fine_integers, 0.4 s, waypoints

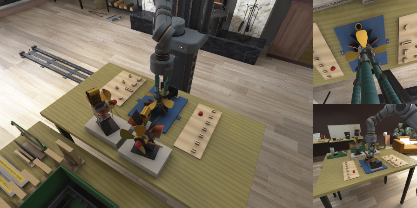R 596 204 120, 5 0 -100, 49 -87 2, 33. Base. Camera 1177 529 745, -59 -35 -73, -52 85 1
59610,20427,11977,30308,7857,720,3332,0,0,0

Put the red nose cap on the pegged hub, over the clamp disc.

56866,28410,12037,30689,6323,377,3332,2,-2,-1
